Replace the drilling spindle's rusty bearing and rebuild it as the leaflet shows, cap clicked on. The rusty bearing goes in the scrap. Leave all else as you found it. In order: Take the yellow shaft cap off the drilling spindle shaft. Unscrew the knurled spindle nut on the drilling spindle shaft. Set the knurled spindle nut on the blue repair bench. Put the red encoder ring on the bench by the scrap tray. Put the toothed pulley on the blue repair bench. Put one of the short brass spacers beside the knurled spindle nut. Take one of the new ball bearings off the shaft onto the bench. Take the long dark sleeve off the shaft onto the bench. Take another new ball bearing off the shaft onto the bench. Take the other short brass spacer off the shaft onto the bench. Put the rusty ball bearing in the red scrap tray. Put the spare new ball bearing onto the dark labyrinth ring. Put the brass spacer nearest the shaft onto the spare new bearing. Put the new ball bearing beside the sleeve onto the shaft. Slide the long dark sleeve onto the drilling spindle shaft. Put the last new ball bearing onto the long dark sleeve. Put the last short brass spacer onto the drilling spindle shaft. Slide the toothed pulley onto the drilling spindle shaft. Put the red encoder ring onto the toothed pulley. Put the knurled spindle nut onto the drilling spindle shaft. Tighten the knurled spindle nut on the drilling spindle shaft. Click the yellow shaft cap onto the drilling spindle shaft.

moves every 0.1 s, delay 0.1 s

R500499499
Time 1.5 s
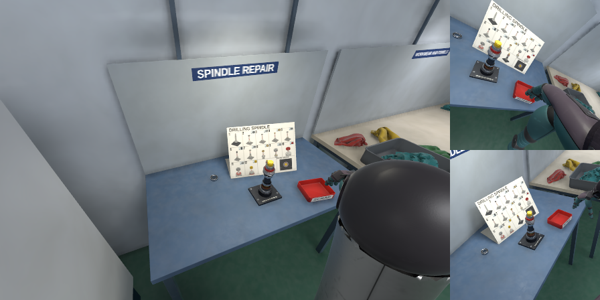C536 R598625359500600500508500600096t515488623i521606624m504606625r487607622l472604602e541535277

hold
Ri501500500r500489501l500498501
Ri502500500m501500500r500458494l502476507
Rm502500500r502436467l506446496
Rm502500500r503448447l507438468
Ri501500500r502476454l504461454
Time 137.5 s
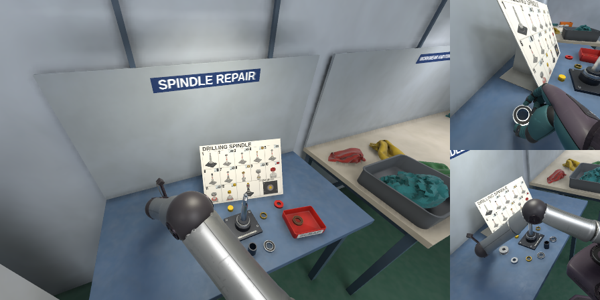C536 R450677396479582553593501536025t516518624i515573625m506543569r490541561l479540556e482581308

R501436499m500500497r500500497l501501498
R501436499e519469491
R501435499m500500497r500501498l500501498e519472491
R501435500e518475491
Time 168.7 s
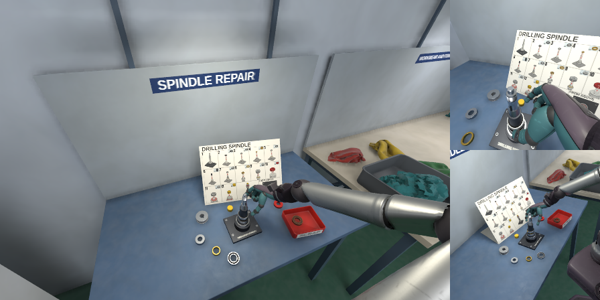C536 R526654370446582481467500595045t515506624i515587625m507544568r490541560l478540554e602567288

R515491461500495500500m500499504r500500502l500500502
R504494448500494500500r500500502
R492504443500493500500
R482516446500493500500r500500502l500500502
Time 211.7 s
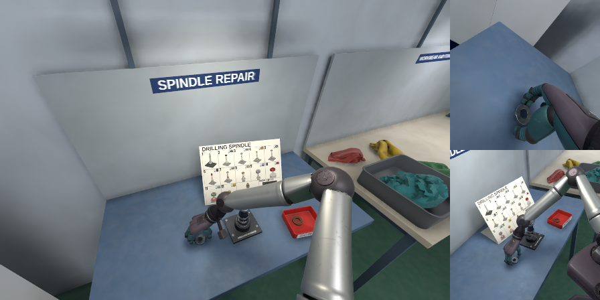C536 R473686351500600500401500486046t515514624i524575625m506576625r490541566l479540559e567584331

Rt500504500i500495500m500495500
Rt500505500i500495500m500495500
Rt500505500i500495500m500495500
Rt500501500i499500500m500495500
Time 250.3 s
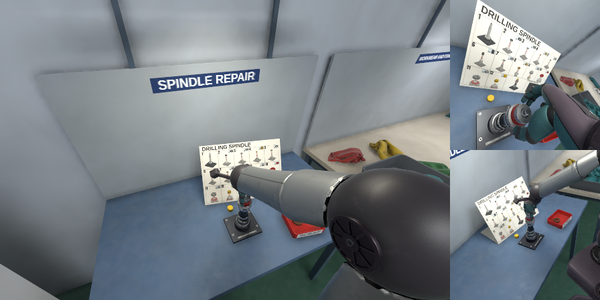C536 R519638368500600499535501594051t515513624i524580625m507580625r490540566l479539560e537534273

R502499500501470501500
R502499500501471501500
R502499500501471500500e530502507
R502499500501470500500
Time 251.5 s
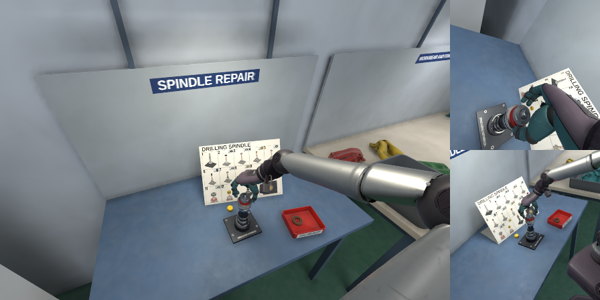C536 R519637368500600500407500537051t515513624i524580625m507580625r490540566l479539560e581550288

R501502499499436500500
R500502499499437499500
R500502499499439499500
R500501498500443499500
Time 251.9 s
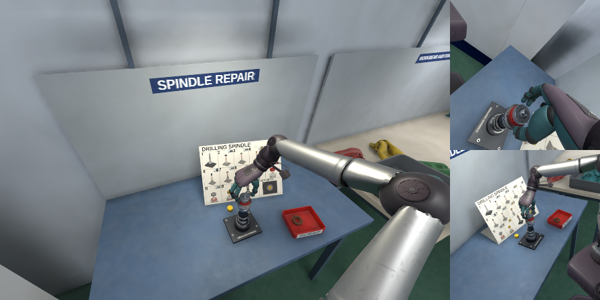C536 R519637368499600500405499470051t515513624i524580625m507580625r490540566l479539560e586566307

R500501498500451499500
R500501499500462498500
R500501499499477498500
hold
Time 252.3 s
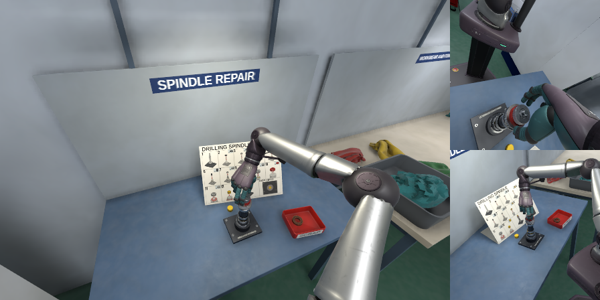C536 R519637367499600500448500415051t515513624i524580625m507580625r490540566l479539560e578575320

hold
hold
R501500498501499499500t500505500i500495500m500495500
hold
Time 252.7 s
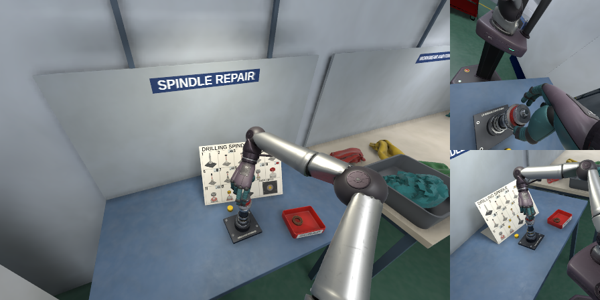C536 R519638367500600499456499410051t515513624i524580625m507580625r490540566l479539560e576576322

R500500498501499499500t500505500i500495500m500495500
R500500499t500504500i500494500m500495500
Rt500504500i500495500m500495500
Rt500504500i500494500m500495500
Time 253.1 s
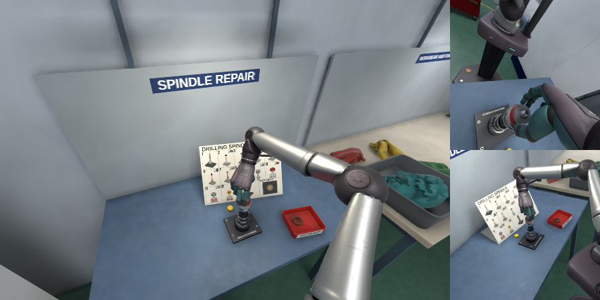C536 R519638367501600500457501410041t515518625i524575626m507575625r490540566l479539560e576575322

Rt499500500i500499500m499500500
Rt501514497i499493498m499494498r500500499l500501499
Rt502528492i498486496m499488496r500500497l501500497
Rt504538486i497480494m500482493
Rr500500497l501501497
Rt504537486i497479494m500482493r500500497l501501497
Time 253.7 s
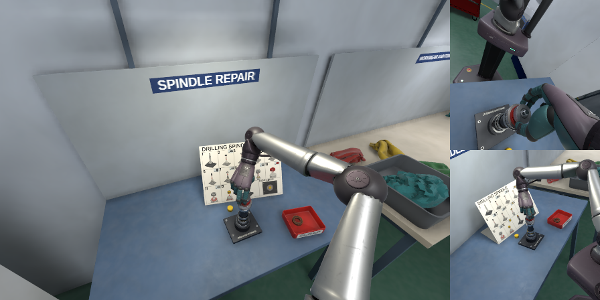C536 R519638367501600500457501410033t515523624i524570625m506571625r490540564l479539557e576575322

hold
R501499498500502500500r500500497l500500498
R501499499500514500500r500500497l500500498
R501499499500528500500
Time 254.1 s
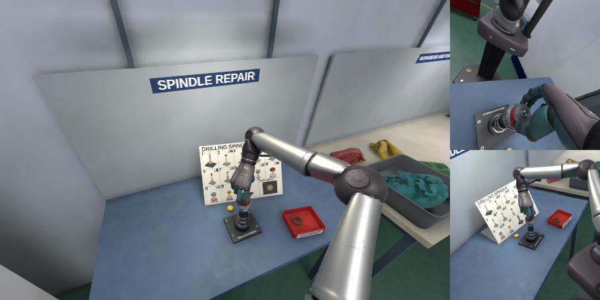C536 R519638367501600500457501410032t515523624i524570625m506570625r490540561l479540554e576575322

R500499499500544500500r500501497l500501498
R500499499500555500500
R500499499500562500500
R501499499501565501500
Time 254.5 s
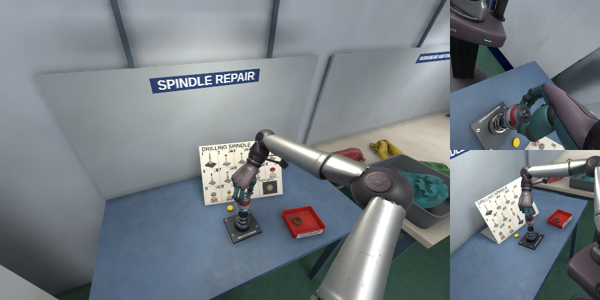C536 R519638367502600500421501439032t514523624i524570625m506570625r490541557l479541552e582570313

R501499499501565501500r500501499l500501499
R500499499501565501500
R500499499500565500500
R500499499500565500500r499501499
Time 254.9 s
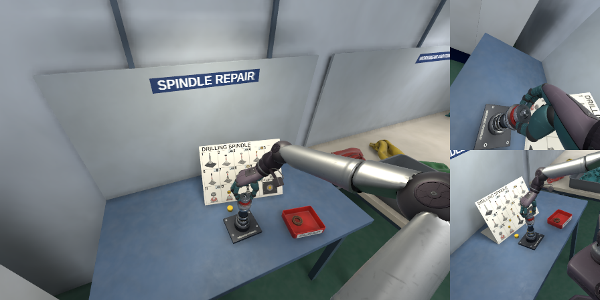C536 R519638367501600499401501515032t514523624i524570625m506570625r490542557l478542551e584555294

R500500499501559500500
R501500499501552500500
R501500499501546499500
R501500499501539499500
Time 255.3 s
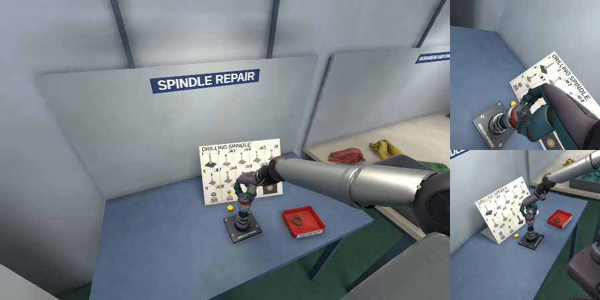C536 R519638368500600498432501573032t514523624i524570625m506570625r490542556l478542551e565539279

R501499498501533499500t507537486r500501500
R501499498500530500500
R501499498500529500500
R500500498500530500500
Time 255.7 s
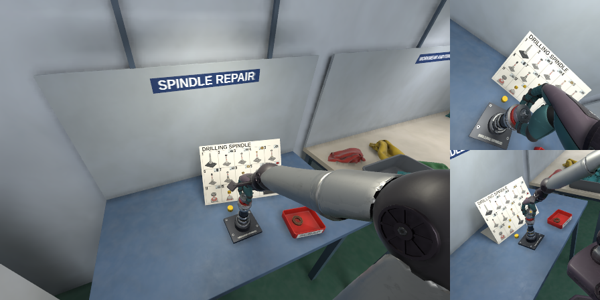C536 R519638368499600499477501597032t515523624i524570625m506570625r490543556l478542551e546534273

R500499498500531499500
R500499498500533499500
R501499499500534499500
R501499499500542499500e487504515
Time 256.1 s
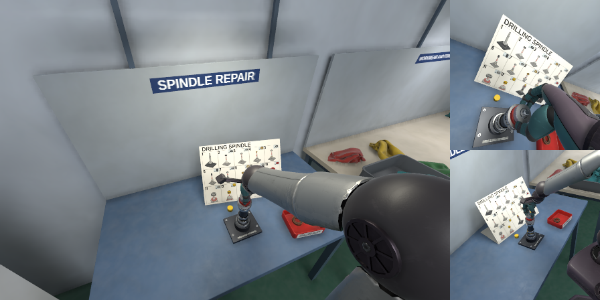C536 R519638367498600499510501599032t515523624i524570626m506570625r490543556l478542551e538534271

R500499499500552499500
R500499499500561499500
R500499499500564499500
R500499499499565499500
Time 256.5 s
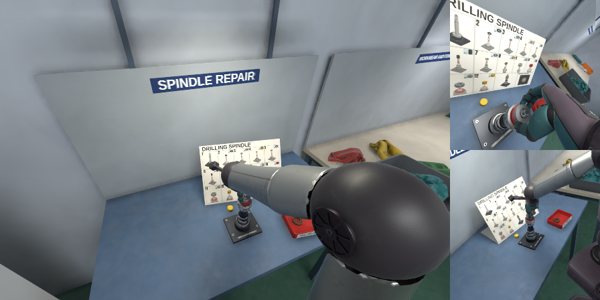C536 R519638368498600500569502573032t516523624i524570626m506570625r490543556l478542551e532536278

R500499499499565499500
R500499499499564499500
R500499499499563499500
R500499499499555500500
